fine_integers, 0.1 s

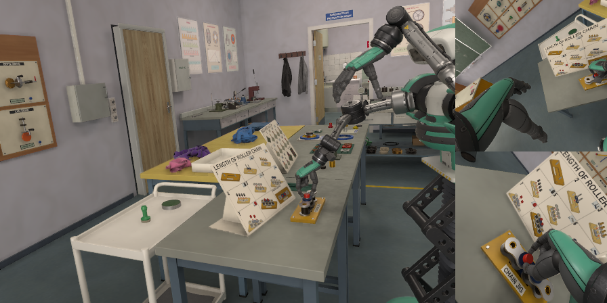R 532 -21 85, -2 -2 -100, 100 9 -2, 12, tips 15 29 124, 15 66 125, 7 45 63, -10 42 56, -22 42 51. L 387 279 487, 0 0 -100, -100 0 0, 96, tips 15 12 123, 21 -106 124, 4 -106 125, -13 -107 122, -28 -104 102. Base. Camera 582 1341 584, 18 -96 -22, -98 -17 -9
53181,-2126,8486,-21167,-23200,435,1176,1487,2851,12421,1516,6594,12520,676,4460,6316,-965,4206,5623,-2191,4207,5084,38666,27926,48700,-22192,22193,44,9600,1503,1200,12308,2109,-10567,12423,400,-10621,12529,-1253,-10689,12155,-2814,-10439,10221,0,0,0

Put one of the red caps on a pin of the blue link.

53109,-3727,10050,-21367,-23012,438,2130,1487,1951,12421,1516,7394,12520,676,4360,6716,-965,4105,6023,-2191,4007,5384,38648,27924,48713,-22189,22191,47,9600,1503,1200,12308,2109,-10568,12423,400,-10621,12529,-1253,-10689,12155,-2814,-10439,10221,-7,2,0
